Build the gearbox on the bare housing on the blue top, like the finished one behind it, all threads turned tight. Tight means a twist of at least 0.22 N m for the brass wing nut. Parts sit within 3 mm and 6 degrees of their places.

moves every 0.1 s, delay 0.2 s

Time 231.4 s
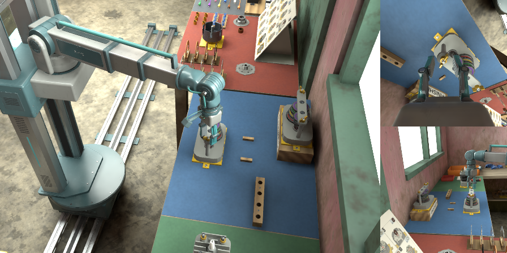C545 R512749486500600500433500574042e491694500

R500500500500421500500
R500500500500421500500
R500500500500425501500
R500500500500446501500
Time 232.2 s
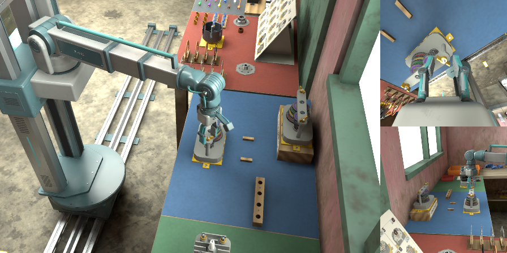C545 R512749486500600500426500432042e491694499

hold
R500500500500500500465
hold
hold
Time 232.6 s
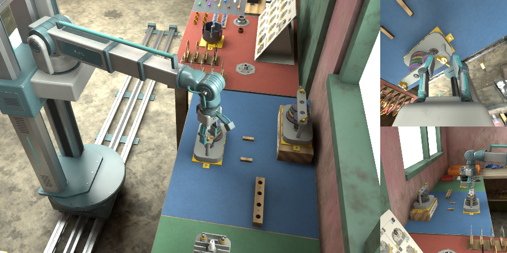C545 R512749486500600500428500430042e491694499

hold
hold
hold
hold
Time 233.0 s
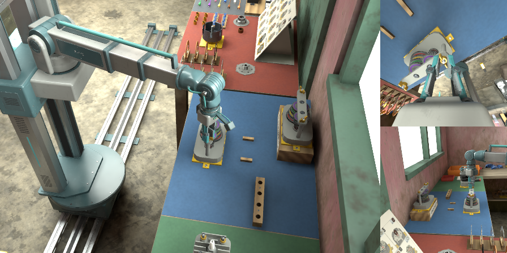C545 R512749486500600500428500430015e491694499

hold
R500500500500505500500
R500500500500514500500
R500500500500522500500
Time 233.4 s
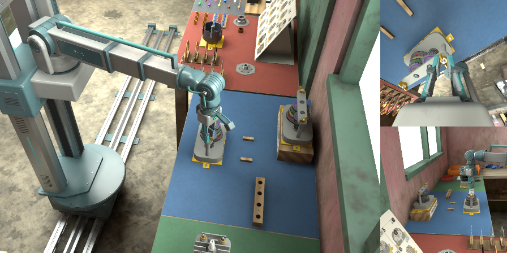C545 R512749486500600500428500430015e491694499

R500500500500526500500
R500500500500528500500
R500500500500529500500
R500500500500500500500
